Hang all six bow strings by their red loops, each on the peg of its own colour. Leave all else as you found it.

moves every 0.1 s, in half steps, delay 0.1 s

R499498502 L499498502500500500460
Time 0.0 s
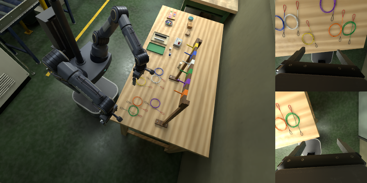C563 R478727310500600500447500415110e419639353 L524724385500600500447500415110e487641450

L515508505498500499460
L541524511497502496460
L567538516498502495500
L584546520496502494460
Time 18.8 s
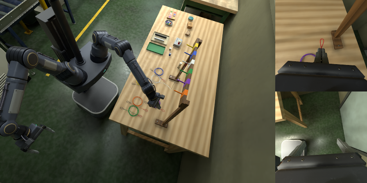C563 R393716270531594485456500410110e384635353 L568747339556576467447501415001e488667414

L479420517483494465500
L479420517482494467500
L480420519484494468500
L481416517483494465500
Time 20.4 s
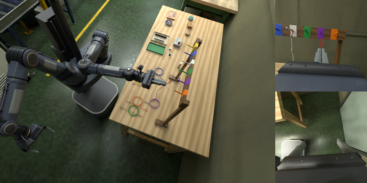C563 R394716270531594485456500410110e384635353 L561668348590474465464500407001e436704389

L509464504493496486500
L505492504498498495500
hold
hold
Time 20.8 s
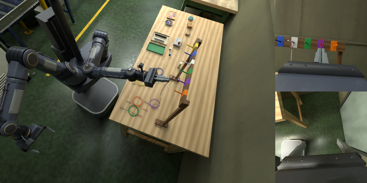C563 R394716270531594485456500410110e384635353 L562662348588466468465500406001e440708388

L503500504
hold
hold
hold
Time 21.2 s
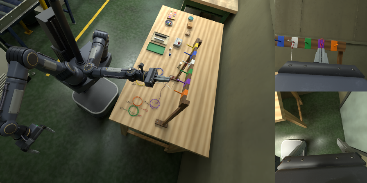C563 R394716270531594485456500410110e384635353 L563662348588466468466500406001e440708388

hold
hold
hold
hold
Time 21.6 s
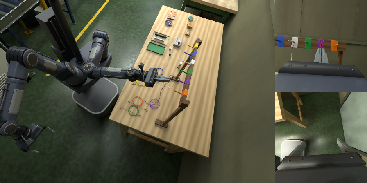C563 R394716270531594485456500410110e384635353 L563662348588466468466500406001e440708388

hold
hold
hold
hold
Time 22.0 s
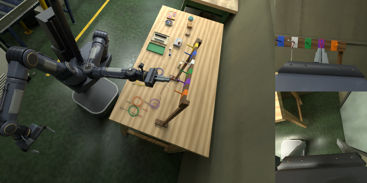C563 R394716270531594485456500410110e384635353 L563662348588466468466500406001e440708388

hold
hold
hold
hold
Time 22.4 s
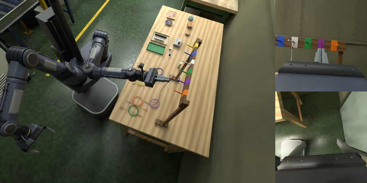C563 R394716270531594485456500410110e384635353 L563662348588466468466500406001e440708388

hold
L512502497
L526504492
L531506490
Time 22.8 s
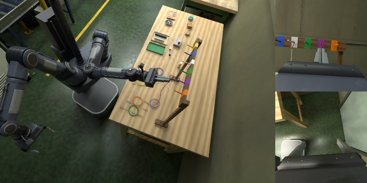C563 R393716270531594485456500410110e384635353 L565662347588466468466500406001e443709388

L528504491
L530504492
L533506491
L530508492
